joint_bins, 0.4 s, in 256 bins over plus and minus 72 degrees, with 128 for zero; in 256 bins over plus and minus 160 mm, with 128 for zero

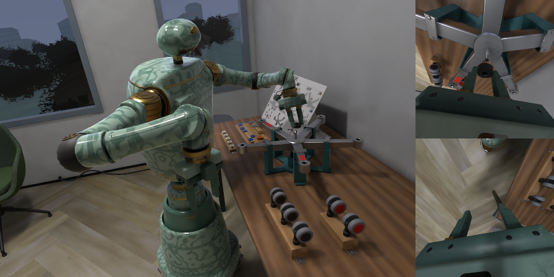R joints 85 89 -67 118 -128 122 -169, 370 -442 300, 0 0 -100, 42 91 0, 63. L joints 58 58 -47 118 103 -100 36, 485 240 229, 27 -27 -93, 71 71 0, 32. Torso joints 300. Base. Camera 684 -954 737, -44 80 -41, 90 42 -13

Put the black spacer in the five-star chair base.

128 128 128 128 128 128 128 145 125 130 129 129 126 130 126 0 128 128 128 128
